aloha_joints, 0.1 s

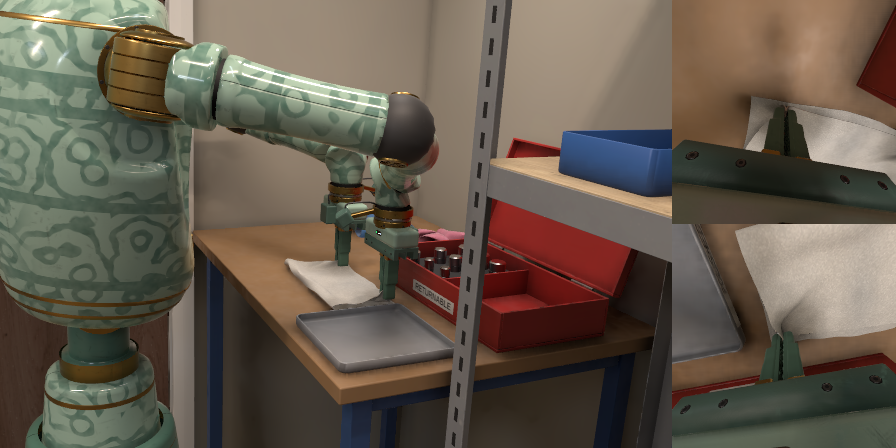R joints 87 26 -107 90 -122 82 -136, 472 -115 22, 0 0 -100, 0 100 0, 2. L joints 75 22 -90 87 -139 98 37, 472 81 21, -1 0 -100, 0 -100 0, 3. Torso joints 370. Base. Camera -108 -1176 449, 40 88 -25, 92 -40 5
[1.304, 0.378, -1.575, 1.517, -2.421, 1.711, 0.644, 0.03, 1.510, 0.448, -1.866, 1.579, -2.136, 1.438, -2.377, 0.02, 0.370, 0.000, 0.000, 0.000]

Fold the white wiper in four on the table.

[1.302, 0.377, -1.576, 1.515, -2.424, 1.707, 0.645, 0.05, 1.507, 0.447, -1.867, 1.577, -2.139, 1.435, -2.376, 0.00, 0.370, 0.000, 0.000, 0.000]
